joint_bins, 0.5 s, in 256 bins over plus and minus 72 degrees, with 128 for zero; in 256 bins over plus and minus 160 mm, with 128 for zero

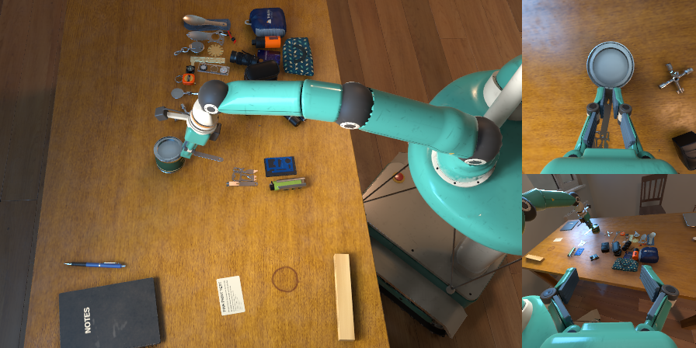R joints 0 5 129 79 45 57, 449 -54 285, 41 86 -31, 87 -47 -14, 96. L joints 33 50 45 160 -57 5, 589 598 72, 24 19 -95, 56 -83 -3, 12. Torso joints 444. Camera 49 1058 1239, 27 -40 -88, -76 -65 6

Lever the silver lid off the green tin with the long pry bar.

128 128 128 128 128 128 255 128 122 142 126 141 132 0 128
